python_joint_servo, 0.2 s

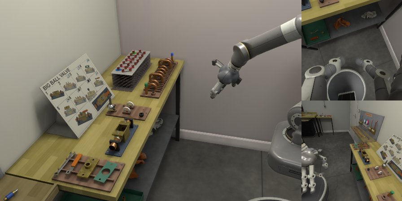R joints 22 -10 2 135 -2 34 68, 474 -133 184, 42 -10 -90, -20 -98 1, 26, tips 0 -29 176, 30 125 157, 0 20 178, -30 125 157. Torso joints 665. Base. Camera 126 1145 932, 43 -74 -52, -88 -48 -4
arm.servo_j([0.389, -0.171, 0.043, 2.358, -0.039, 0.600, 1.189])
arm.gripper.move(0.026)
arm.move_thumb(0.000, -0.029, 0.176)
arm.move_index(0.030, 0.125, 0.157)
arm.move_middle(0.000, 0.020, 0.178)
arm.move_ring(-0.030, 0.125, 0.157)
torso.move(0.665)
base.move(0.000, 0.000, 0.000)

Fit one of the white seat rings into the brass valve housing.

arm.servo_j([0.455, -0.208, 0.162, 2.366, -0.019, 0.506, 1.336])
arm.gripper.move(0.009)
arm.move_thumb(0.000, -0.021, 0.173)
arm.move_index(0.030, 0.121, 0.160)
arm.move_middle(0.000, 0.005, 0.172)
arm.move_ring(-0.030, 0.121, 0.160)
